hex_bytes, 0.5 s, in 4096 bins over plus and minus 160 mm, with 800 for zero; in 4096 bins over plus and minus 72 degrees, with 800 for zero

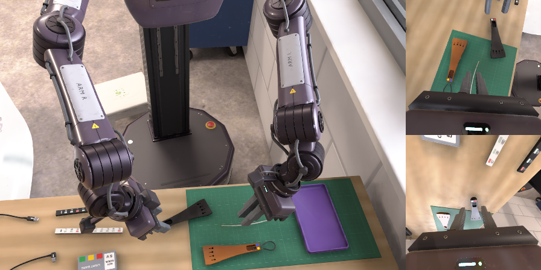R -73 787 408, 43 88 22, -45 -1 89, 36. L 117 791 418, -48 87 -15, -29 0 96, 11. Camera 836, 2 77 64, 100 -3 0

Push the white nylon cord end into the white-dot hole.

83682394480280F7EEAB87F8827959800800800E61
